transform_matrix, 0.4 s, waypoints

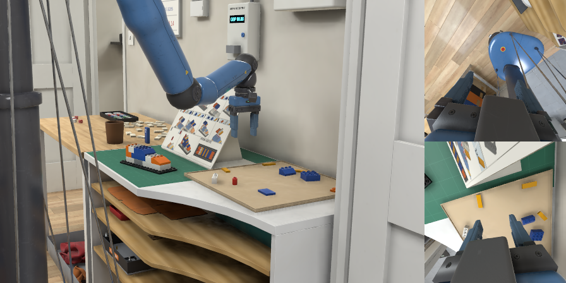R 601 -306 141, 4 2 -100, 76 -65 2, 61. L 135 225 100, -9 -1 -100, 0 -100 1, 94. Base. Camera -1000 -957 451, 88 42 -19, 43 -90 1
right matrix: 0.651 0.758 0.039 0.601 0.758 -0.652 0.016 -0.306 0.038 0.019 -0.999 0.141; gripper: 0.061
left matrix: 0.996 0.001 -0.086 0.135 -0.001 -1.000 -0.015 0.225 -0.086 0.015 -0.996 0.100; gripper: 0.094
base: 0.000 0.000 0.000

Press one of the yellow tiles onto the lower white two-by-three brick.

right matrix: 0.689 0.724 0.005 0.617 0.724 -0.689 0.002 -0.332 0.005 0.002 -1.000 0.146
left matrix: 0.996 0.001 -0.086 0.134 -0.001 -1.000 -0.015 0.225 -0.086 0.015 -0.996 0.100
